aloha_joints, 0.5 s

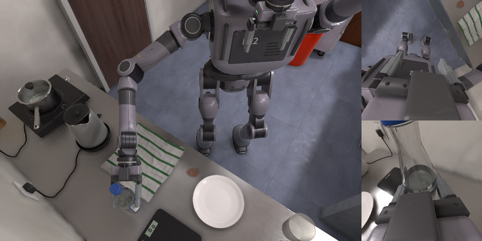R joints 42 62 -50 72 -132 13 -155, 638 -515 132, 92 -3 -38, -3 -100 2, 67. L joints 139 0 -88 82 -41 98 -94, 276 -51 449, 0 0 -100, 0 -100 0, 94. Torso joints 347. Camera 813 -308 877, -55 -1 -83, 4 100 -4
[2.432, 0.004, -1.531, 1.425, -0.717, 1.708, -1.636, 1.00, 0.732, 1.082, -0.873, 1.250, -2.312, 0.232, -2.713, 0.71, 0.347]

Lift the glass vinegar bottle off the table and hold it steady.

[2.422, 0.004, -1.531, 1.429, -0.727, 1.704, -1.653, 0.69, 0.682, 1.092, -0.818, 1.306, -2.376, 0.250, -2.669, 0.61, 0.347]
